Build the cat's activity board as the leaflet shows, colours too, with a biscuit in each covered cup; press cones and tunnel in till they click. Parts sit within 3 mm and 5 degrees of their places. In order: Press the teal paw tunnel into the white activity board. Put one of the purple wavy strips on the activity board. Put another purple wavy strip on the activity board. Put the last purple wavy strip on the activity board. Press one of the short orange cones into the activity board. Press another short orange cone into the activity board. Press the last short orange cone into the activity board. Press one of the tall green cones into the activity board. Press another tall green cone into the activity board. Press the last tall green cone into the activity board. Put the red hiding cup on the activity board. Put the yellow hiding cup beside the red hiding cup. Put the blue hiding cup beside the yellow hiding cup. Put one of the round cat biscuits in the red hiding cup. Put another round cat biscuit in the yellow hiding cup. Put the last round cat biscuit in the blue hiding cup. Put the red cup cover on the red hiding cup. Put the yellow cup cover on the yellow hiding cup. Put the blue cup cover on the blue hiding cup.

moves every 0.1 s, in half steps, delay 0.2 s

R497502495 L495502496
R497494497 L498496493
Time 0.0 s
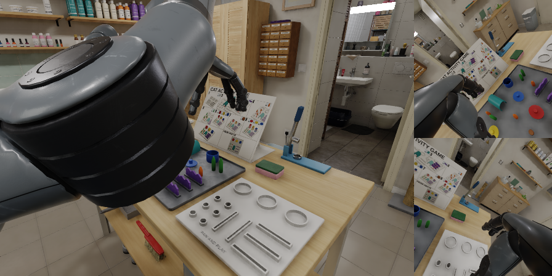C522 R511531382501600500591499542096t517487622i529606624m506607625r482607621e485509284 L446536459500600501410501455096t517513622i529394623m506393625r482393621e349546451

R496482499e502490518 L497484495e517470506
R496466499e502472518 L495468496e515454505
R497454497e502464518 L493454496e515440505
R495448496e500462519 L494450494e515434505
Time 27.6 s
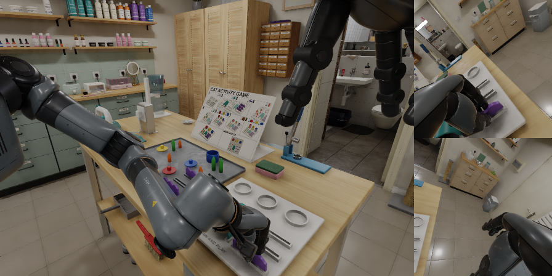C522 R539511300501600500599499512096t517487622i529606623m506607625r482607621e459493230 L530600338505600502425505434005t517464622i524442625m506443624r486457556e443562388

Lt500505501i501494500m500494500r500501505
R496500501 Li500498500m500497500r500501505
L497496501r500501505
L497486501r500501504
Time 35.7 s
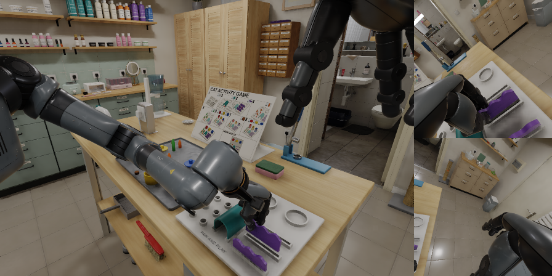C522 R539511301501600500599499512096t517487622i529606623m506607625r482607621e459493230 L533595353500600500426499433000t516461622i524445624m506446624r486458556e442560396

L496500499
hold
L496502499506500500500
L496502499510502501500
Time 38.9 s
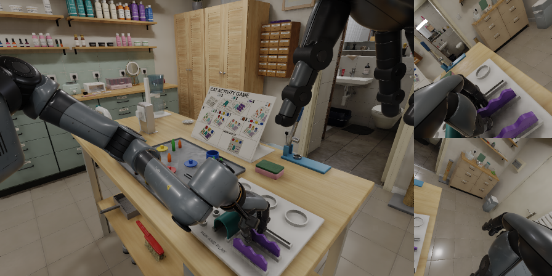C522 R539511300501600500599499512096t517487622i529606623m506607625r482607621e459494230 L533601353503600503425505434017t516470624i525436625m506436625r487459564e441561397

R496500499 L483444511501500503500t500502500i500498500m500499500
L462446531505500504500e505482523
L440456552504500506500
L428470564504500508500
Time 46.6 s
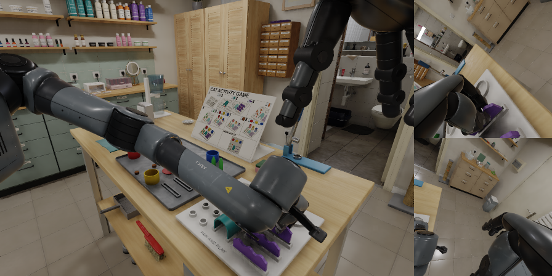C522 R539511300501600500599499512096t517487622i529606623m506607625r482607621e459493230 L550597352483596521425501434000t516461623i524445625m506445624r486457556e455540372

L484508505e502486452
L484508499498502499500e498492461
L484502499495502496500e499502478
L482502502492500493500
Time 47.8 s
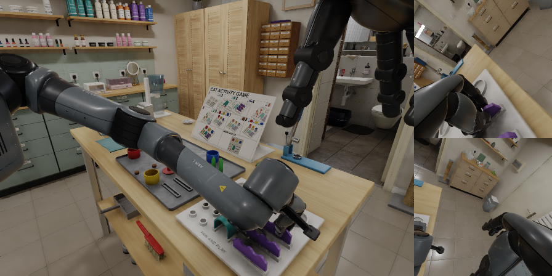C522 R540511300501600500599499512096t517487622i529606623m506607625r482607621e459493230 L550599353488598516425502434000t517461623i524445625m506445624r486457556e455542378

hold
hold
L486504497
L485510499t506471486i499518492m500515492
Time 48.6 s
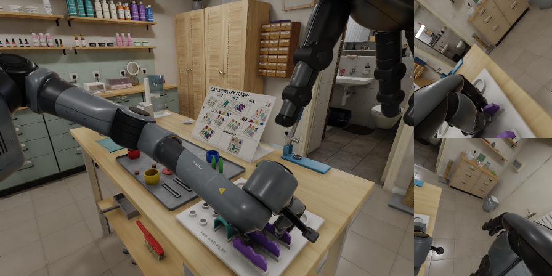C522 R539511300501600500599499512096t517487622i529606623m506607625r482607621e459493230 L550600353488598516425502434001t517462623i524444625m506444625r486457556e455542378

Lt500502500i500498500m500498500
Lt500505500i501494500m500494500r500501502
Lt500507501i501493500m500492500r500501505
Lt500505501i500495500m500494500r500501505
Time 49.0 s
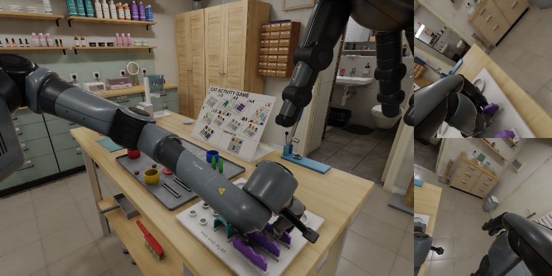C522 R539511300501600500599499512096t517487622i529606623m506607625r482607621e459493230 L550600353488598516425502434008t517465623i525441625m506441625r486457557e455542378

Lm500498500r500501505
L487498500r500501505
L489486501r500501504
R496500501 L488472504r500501503
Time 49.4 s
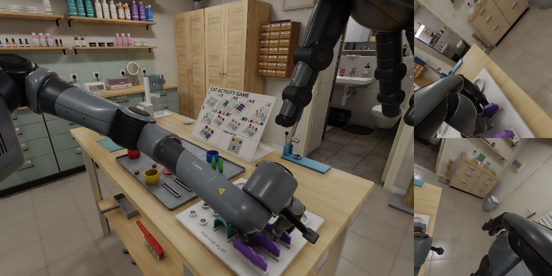C522 R539511300501600500599499512096t517487622i529606623m506607625r482607621e459493230 L550600353488598516425502434018t517470624i525436625m506436624r487459563e455542378

L483456511498498499500r500501502
L476446521496494499500t500502500i500498500m500498500
L461450548496490499500t500505500i500496500m500495500
L447460575497486497500
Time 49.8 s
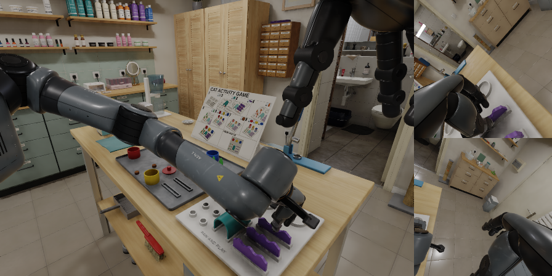C522 R540511300501600500599499512096t517487622i529606623m506607625r482607621e459493230 L548591355489598515427502432018t517471624i525435625m506436624r487460566e455541384

L440476589497484497500
L434486594495482496500e470514576
L435494592494482498500e465510571
R495500496 L436496590496484499500e462510563
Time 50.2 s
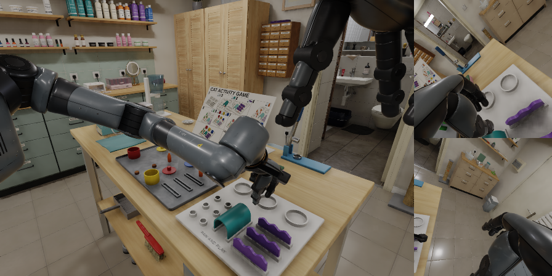C522 R539511301501600500599499512096t517487622i529606623m506607625r482607621e459494230 L537584373491599510435502424027t517475624i525432625m506431624r487460567e448546406

L436500588497484497500e457510557
L436504590497482497500
L434506594497482497500
L435508592497484497500
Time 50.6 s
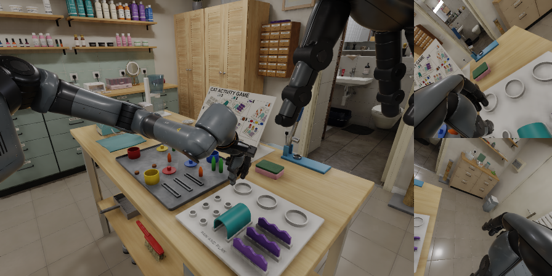C522 R539511300501600500599499512096t517487622i529606623m506607625r482607621e459493230 L524583393494600506445501417027t517475624i525432625m506431624r487460567e435549423

L436512590497484497500
L436514588497484497500e448494541
L436514590499484497500e447488539
L438516589499484497500e447488533
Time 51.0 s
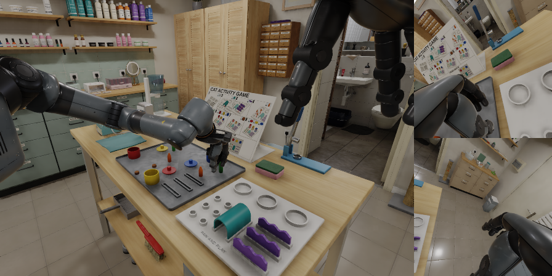C522 R539511300501600500599499512096t517487622i529606623m506607625r482607621e459494230 L510585413497600502455500411027t517475624i525432625m506431624r487460567e418550436

L445518576497484497500
L454518560497488495500
L468520544499492497500
L478518526500494500500
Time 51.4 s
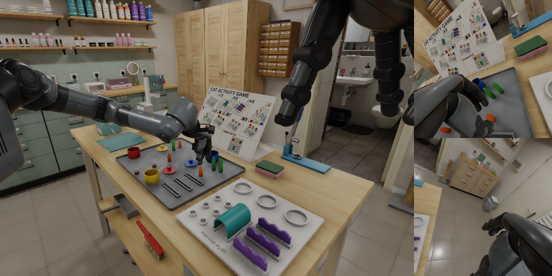C522 R539511301501600500599499512096t517487622i529606623m506607625r482607621e459494230 L499589430500600500465500406027t517475624i525432625m506431624r487460567e403546444

L488510511
L495504503
R496500499
hold
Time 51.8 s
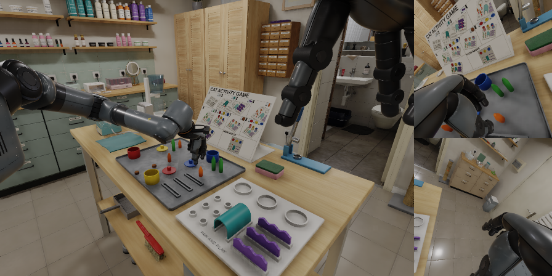C522 R539511300501600500599499512096t517487622i529606623m506607625r482607621e459494230 L497591434500600500468500405027t517475624i525432625m506431624r487460567e399546445

L496502499
L500512500
L504524499
L506542500
L504554501
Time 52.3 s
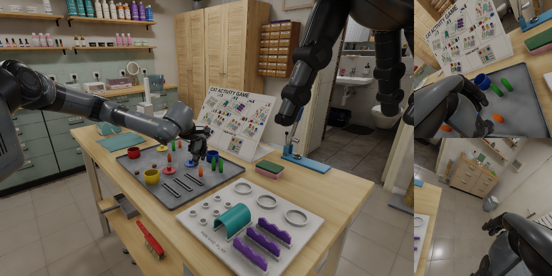C522 R539511300501600500599499512096t517487622i529606623m506607625r482607621e459494230 L498594433500600500468500405027t517475624i525432625m506431624r487460567e400547444

L500548500501500498500
L496532499
L494518500
hold
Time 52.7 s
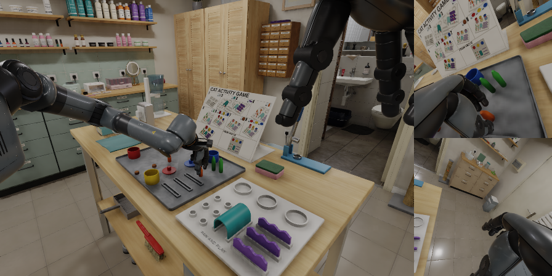C522 R539511301501600500599499512096t517487622i529606623m506607625r482607621e459494230 L499603433500600500467500405027t517475624i525432625m506431624r487460567e401551442

hold
Lt500496500i500504500m500503500
Lt500493500i499506500m500505500
Li499506500
Lt500494500i499506500m500505500
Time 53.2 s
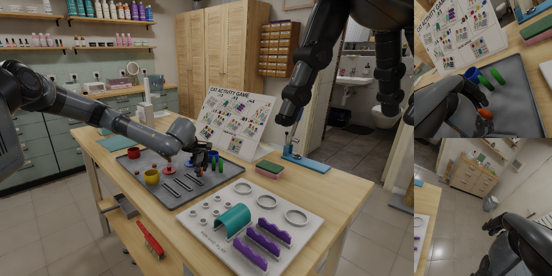C522 R539511301501600500599499512096t517487622i529606623m506607625r482607621e459494230 L499604434500600500467500405021t517472624i525435625m506434624r487460567e400551442

Lt500495500i499506500m500505500
Lt500495500i499507500m500505500
Lt500500499i500502499m500505500
Lm500505500
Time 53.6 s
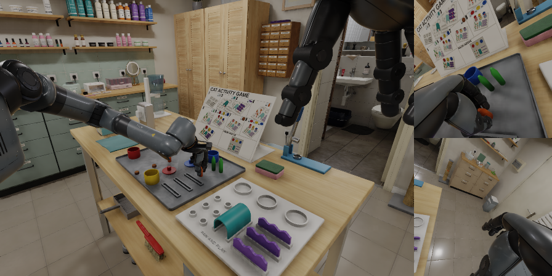C522 R539511300501600500599499512096t517487622i529606623m506607625r482607621e459494230 L499604434500600500467500405010t516467624i525440626m506440625r487460567e400551442

Lt501500499m500505500
Lt501498500i500502500m500500499
Lt502482495i499509498m500506497r500500499
Lt503470488i499515494m500511493r500500497
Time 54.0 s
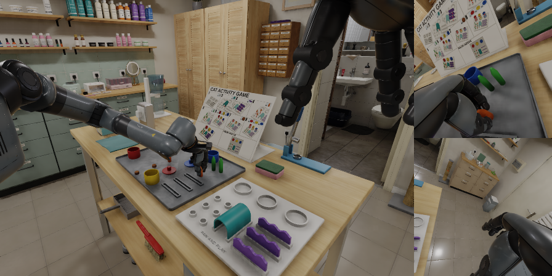C522 R539511301501600500599499512096t517487622i529606623m506607625r482607621e459494230 L499604434500600500467500405010t517469624i525441625m506444625r487460567e400551442

L496498499t503469487i499517493m500513493
L500490494500502500500t504470487i499518492m500514493r500500497
L503480484500506500500t504470487r500500497e534498493
L512474466500512500500t505469486i498519492m500515492r500500497e542498489
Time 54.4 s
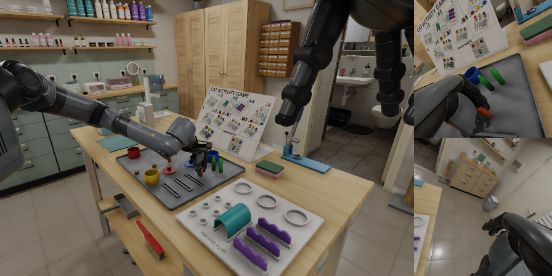C522 R539511301501600500599499512096t517487622i529606623m506607625r482607621e459494230 L499603433500600500467500406005t516465623i524442625m506444624r487460564e401551442

L521474446500516500500t505469485r500500497e553506480
L529478426500522500500t505468485r500500497
L537478411498526499500t505468484i498520491m500516491
L540480408498528499500t505467484i498521491r500499498
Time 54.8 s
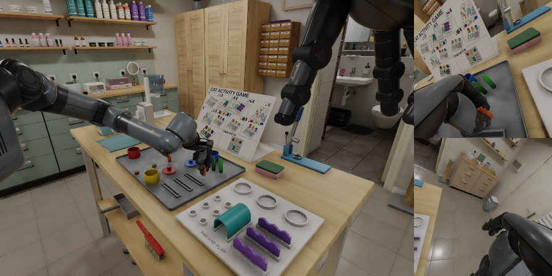C522 R539511301501600500599499512096t517487622i529606623m506607625r482607621e459494230 L504598422500600500455500411005t516464623i525442625m506444624r487460560e407551441

L540484406500528500500m500517490
L541490404501528498500t506466483i498522490r500499499e577506454
L538494405499528497500t506465482m500518490r500499499
L532498418498524499500t506463480i498523489m500519489r500499499
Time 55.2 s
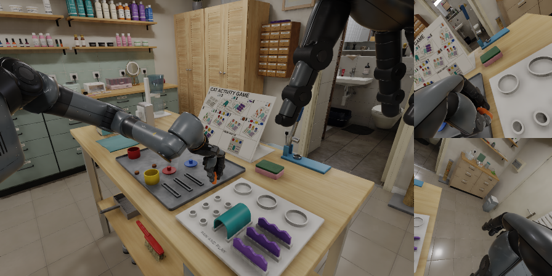C522 R539511300501600500599499512096t517487622i529606623m506607625r482607621e459494230 L514594401500600500437500422005t516464623i524442625m506444624r487459558e419553434

L527506433500520500500t507462479i498524488r500499499
L517514457500514500500r500499499
L505520479498508499500
L499514491499504497500
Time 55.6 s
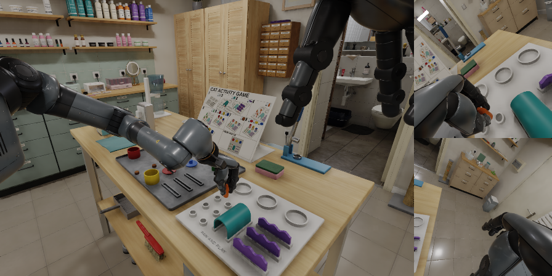C522 R539511300501600500599499512096t517487622i529606623m506607625r482607621e459494230 L521595386500600501426500433005t516464623i524442625m506444624r487458557e427555427

hold
hold
hold
hold
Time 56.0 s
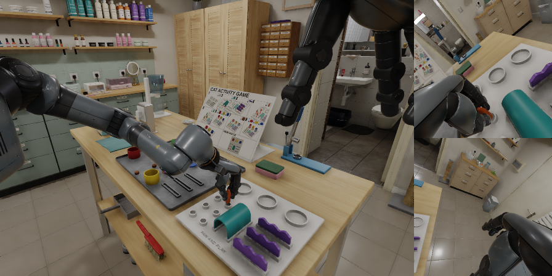C522 R539511301501600500599499512096t517487622i529606623m506607625r482607621e459494230 L521597385501600500425501434004t516464623i524442625m506444624r486457556e426555427

hold
L497502501
hold
hold
hold
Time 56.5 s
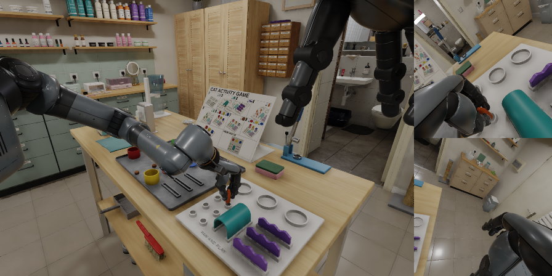C522 R539511300501600500599499512096t517487622i529606623m506607625r482607621e459494230 L521597385501600500425501434004t516464623i524442625m506444624r486457556e426555427

L496502499501500496500
L495504496503500491500
L493506496504500489500
L493506496504500489500
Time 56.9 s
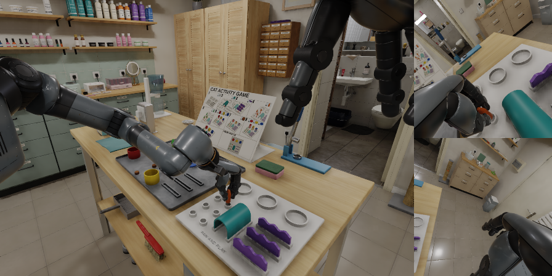C522 R539511300501600500599499512096t517487622i529606623m506607625r482607621e459494230 L521597385504600501425504434004t516464623i524442625m506444624r486457556e425556427

L494508500503500492500
L497508503
L499510504
L499508504
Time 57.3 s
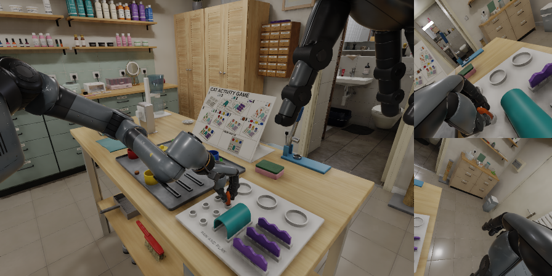C522 R539511300501600500599499512096t517487622i529606623m506607625r482607621e459494230 L521598385509600503425509434004t516464623i524442625m506444624r486457556e424557427

L497506501
L496504501
L496506499e518494489
L497506497
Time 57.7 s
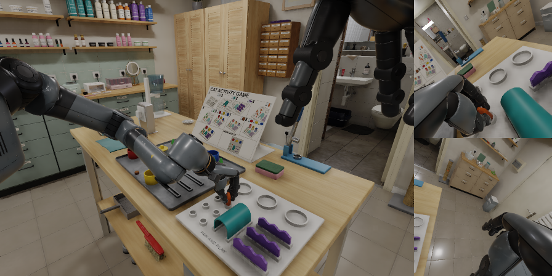C522 R539511300501600500599499512096t517487622i529606623m506607625r482607621e459494230 L521600386509600503425509434004t516464623i524442625m506444624r486457556e423557427

hold
hold
hold
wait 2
L495500496
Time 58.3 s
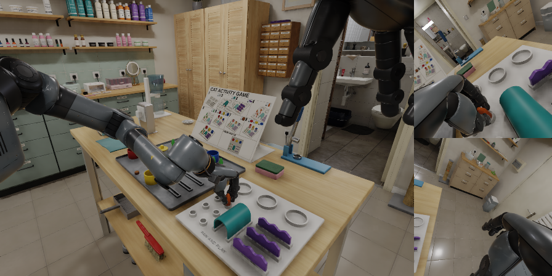C522 R539511301501600500599499512096t517487622i529606623m506607625r482607621e459494230 L521600385509600503425509434004t516464623i524442625m506444624r486457556e424556428

hold
L497502497
Lt507463480i498525488m500520488
hold
hold
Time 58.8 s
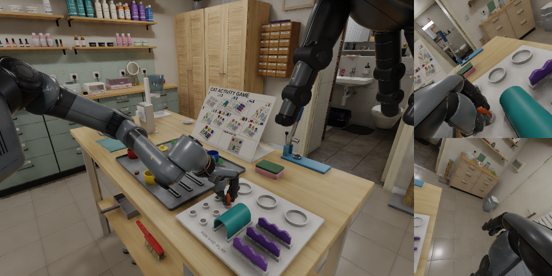C522 R539511301501600500599499512096t517487622i529606623m506607625r482607621e459493230 L521600385509600503425509434004t516464623i524442625m506444624r486457556e424556428

L497512497
L495522496
L495526496
L495532496
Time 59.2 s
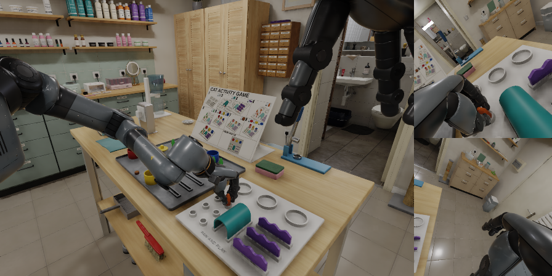C522 R539511301501600500599499512096t517487622i529606623m506607625r482607621e459493230 L521602385510599503425509434004t516464623i524442625m506444624r486457556e424557427

hold
Lt507462478i498523489m500519489
L497518497
L497508497
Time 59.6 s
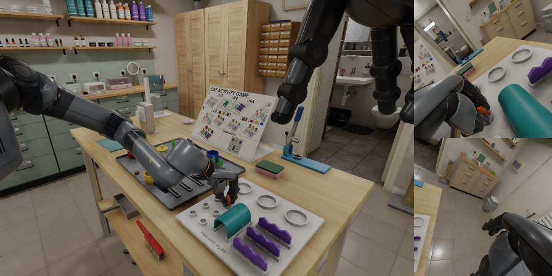C522 R538511301501600500599499512096t517487622i529606623m506607625r482607621e459493230 L521602385511599504426511434004t516464623i524442625m506444624r486457556e424557427

L497500497
L497492497
hold
L497492497
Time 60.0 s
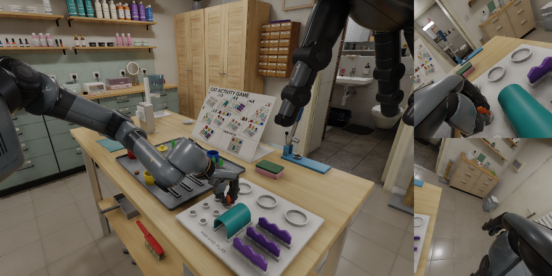C522 R540511301501600500599499512096t517487622i529606623m506607625r482607621e459494230 L521602385509600504425509434005t516463622i525441625m506443624r486457556e424557427

hold
R494500498 L496492499
Lt505471487i499518493m500515492
Lt501489497i499506498m500505498
Lt500501500i500499500m500499500
Li500499500
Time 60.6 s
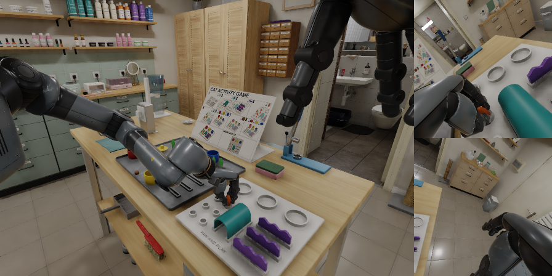C522 R540511301501600500599499512096t517487622i529606623m506607625r482607621e459493230 L521602385509600503425509434005t516464623i525441625m506443624r486457556e424557427

Lt500501499i500498499m500498499
R494500498 Lt500501499i500498499m500498499
Lt500505500i500495500m500495500r500501502
L496502499t501507501i501494500m500493500r500501505
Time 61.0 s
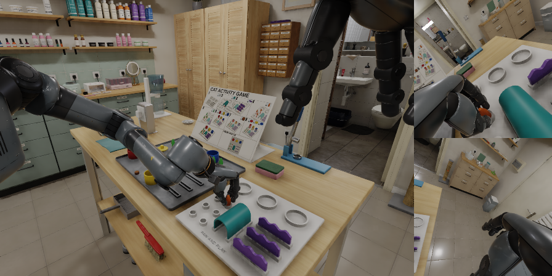C522 R539511301501600500599499512096t517487622i529606623m506607625r482607621e459493230 L521601385510599503425509434010t516466623i525438625m506440625r486457556e424557427

Lt501505501i500496500r500503506
Li500499500m500497500r500502506
L496500501i500501500r500501505
L496488499m500501500r500500504
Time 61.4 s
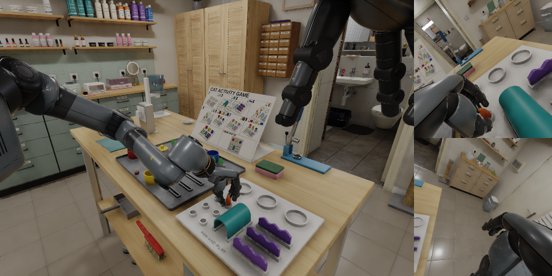C522 R539511301501600500599499512096t517487622i529606623m506607625r482607621e459493230 L521601385509600503425509434022t517472623i525433625m506434624r487460562e424557427

L496472499t500503500i500498499m500498500
R495500496 L497454501500498500500i500498500e528482493
L494440506500494500500e529478495
R496500499 L482436534500482500500e516480503
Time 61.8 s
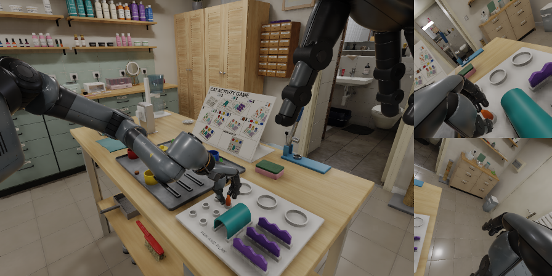C522 R539511301501600500599499512096t517487622i529606623m506607625r482607621e459494230 L521596385509600503425509434024t517474623i525433624m506433624r487460566e425555428

L469446566499472502500
L460462586499468504500
L456478593499468504500
L455488597499466502500e478488520
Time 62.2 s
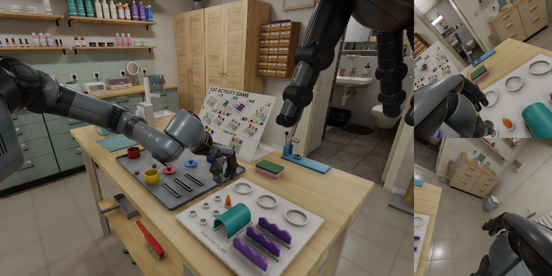C522 R540511300501600500599499512096t517487622i529606623m506607625r482607621e459494230 L517583395509600504436508423027t517475623i525432625m506431625r487460566e421552433

L455494597501466503500e478486520
L455498597501468504500e477488518
L455500597499468504500e478492514
L455502597499466502500e481492513
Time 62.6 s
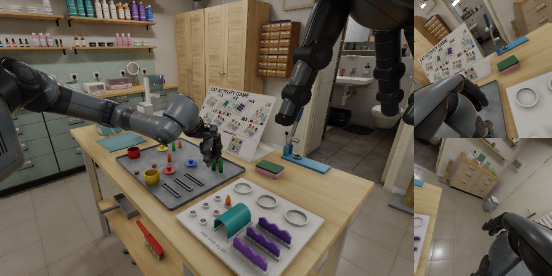C522 R539511301501600500599499512096t517487622i529606623m506607625r482607621e459493230 L507581416506600504457507410027t517475623i525432625m506431625r487460566e411549440

L453504596499466502500e484492509
L453506596499466502500e487492508
L453506596499466502500
L455508597499468502500
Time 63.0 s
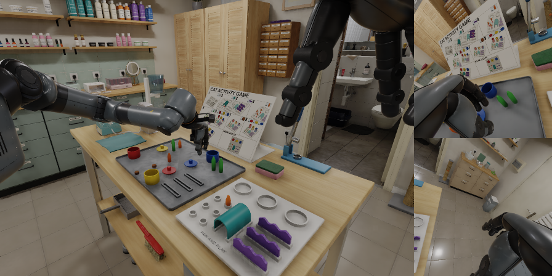C522 R539511301501600500599499512096t517487622i529606623m506607625r482607621e459494230 L498581438503600504481505402027t517475623i525432625m506431625r487460566e401546445

L455510597499468502500
L453510596497466501500
L453512596498466499500e506496500
L453514596500468500500e513494500
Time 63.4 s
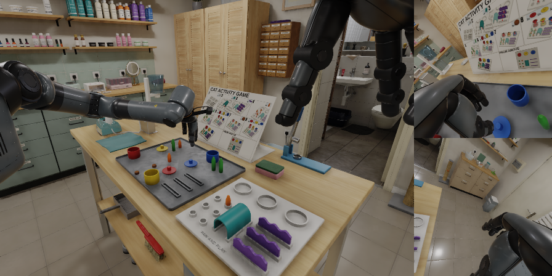C522 R539511301501600500599499512096t517487622i529606623m506607625r482607621e459494230 L489583459501600503506503400027t517475623i525432625m506431625r487460566e394544447

L451514593499468502500e520498498
L451516593499468502500e525502496
L454518592500468500500e531504496
L458520579498472499500
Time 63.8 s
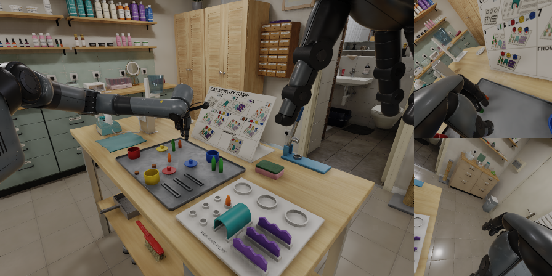C522 R539511301501600500599499512096t517487622i529606623m506607625r482607621e459493230 L479585480500600501531501405027t517475623i525432625m506431625r487460566e390541448

L464520564498476499500
L473518542500484500500
L481516525503490499500
L488510511503494499500
